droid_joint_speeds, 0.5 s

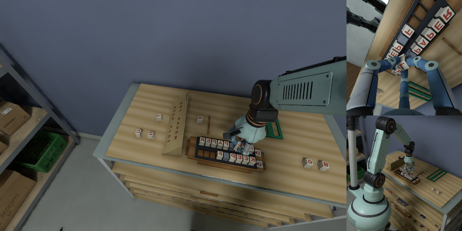R joints -7 7 120 -2 43 4, 374 43 965, 1 -1 -100, 100 8 1, 19, tips 0 -19 146, 12 7 145, -16 10 146. Torso joints 248. Base. Camera 48 225 1489, 61 12 -78, 20 -98 0

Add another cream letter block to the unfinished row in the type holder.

[-0.41, 0.08, 0.11, -0.11, -0.18, -0.25, 0.97, 0.000, 0.000, 0.000, 0.000, 0.000, 0.000, 0.000, 0.000, 0.000, 0.000, 0.000, 0.000, 0.000]
